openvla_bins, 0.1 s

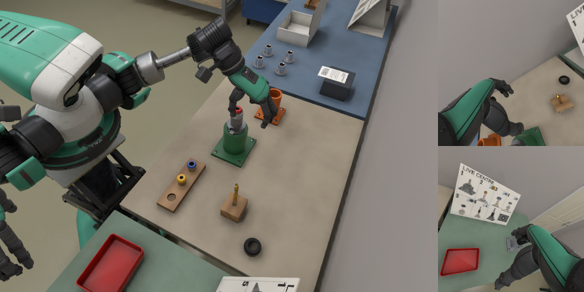R -340 149 484, -2 63 77, 54 65 -52, 96, tips 15 -12 123, 21 106 124, 4 106 125, -13 107 122, -28 104 102. L 77 -74 737, -2 62 78, -93 -29 21, 68, tips 15 -5 124, 24 -88 125, 6 -88 125, -10 -40 66, -21 -39 59. Base. Camera 1708, 1 -63 -78

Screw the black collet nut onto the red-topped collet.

128 128 128 128 128 128 255 128 128 128 128 128 128 128 128 128 128 128 128 128 128 128 130 146 128 128 128 128 180 128 128 128 128 128 128 128 128 128 128 128 128 128 128 128 128 128 128
